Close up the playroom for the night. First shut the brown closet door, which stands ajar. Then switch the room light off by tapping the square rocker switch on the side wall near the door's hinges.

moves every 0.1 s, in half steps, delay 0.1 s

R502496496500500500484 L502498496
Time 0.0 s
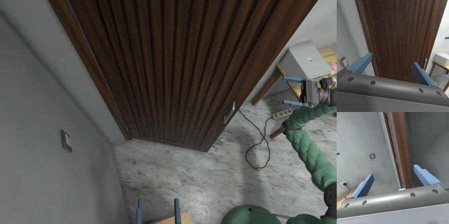C565 R625707369403507521521501598110e698825368 L493694258497507600597526501110e511781119

R496488490498506498500
R484474482494516494468
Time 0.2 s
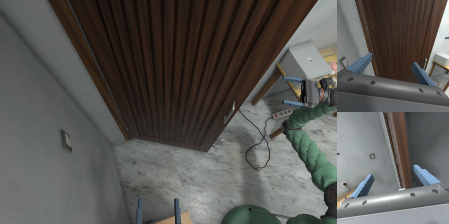C565 R625706368403508523523501597104e699824369 L493694258497507600597526501110e511781119

R474468476492524492500
R470470476490530492482
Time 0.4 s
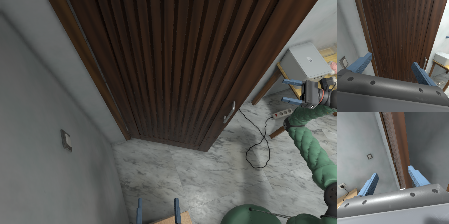C565 R622703366406512531531503595078e702815374 L493694258497507600597526501110e511781119

R466480479490532490500
R464488481488532490486
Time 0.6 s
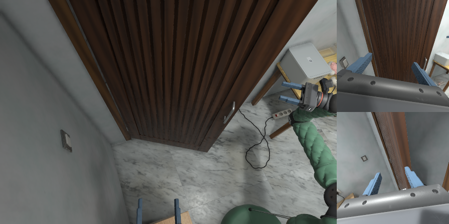C565 R618701364410516541542506590065e707804379 L493694258497507600597526501110e511781119

R462498487488532490500
R464506491488532490487
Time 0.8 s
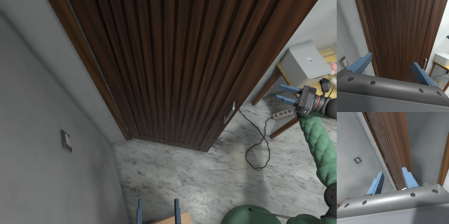C565 R615701363415520549551508586051e709798382 L493694258497507600597526501110e511781119

R468510492490530490500
R474512494492526492500e518408520
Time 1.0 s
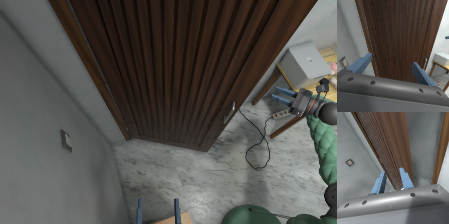C565 R610703363424527559563509577038e716779387 L493694258497507600597526501110e511781119

R478514496492522494486e496432514
R478518498490522492500e458460515
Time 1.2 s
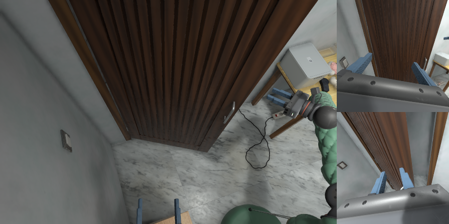C565 R607705363430530565570510571024e717771388 L493694258497507600596526501110e511781119

R478520500490524492500e422486513
R476518498492524492486e410494511
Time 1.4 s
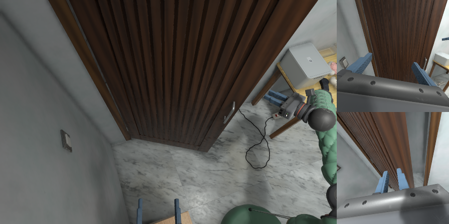C565 R605707363437535570576510564024e710768390 L493694258497507600596526501110e511781119

R480516498492520494500e430496507
R484512496494518494500e456480507
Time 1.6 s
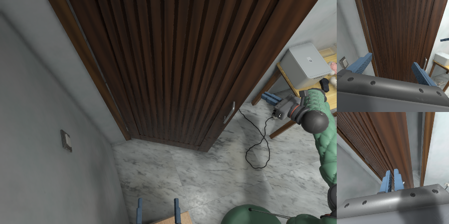C565 R602709364444538573581510557009e703767391 L493694258497507600597526501110e511781119

R488512494494516494500e490450506
R490510496496514496491e518434506 L504494496
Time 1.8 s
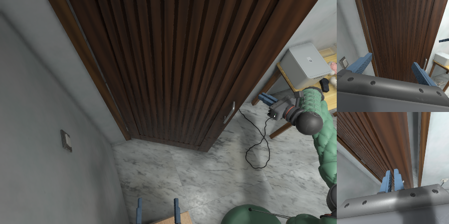C565 R601711364448540575584510553009e701765391 L493694258497507600597526501110e511781119

R490510498496512496500e518438504
R492510500496510496500e510450502 L502498498
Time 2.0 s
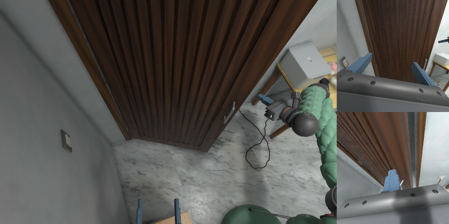C565 R600712364453542577587509548000e704758391 L493694258497507600596526501110e511781119

R492510502496510496500e508452502
R490510500496510496500e504452500 L500500496e500504508
